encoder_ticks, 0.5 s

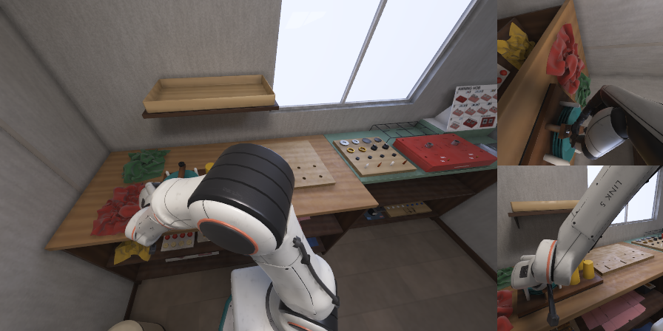R joints -62 19 121 90 -47 -97, 497 426 964, 68 -36 -64, 49 87 2, 12, tips 22 44 176, 22 90 178, 9 64 89, -14 60 80, -31 59 73. Torso joints 521. Base. Head -8 45. Camera 21 147 1590, 70 -10 -70, -14 -99 0
1341,2261,3423,3071,1518,944,12,22,44,176,22,90,178,9,64,89,-14,60,80,-31,59,73,521,0,0,2048,1956,2556

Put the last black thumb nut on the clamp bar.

1345,2260,3427,3064,1521,948,0,23,68,169,25,67,170,9,64,89,-14,60,79,-30,59,73,521,0,0,2048,1956,2556
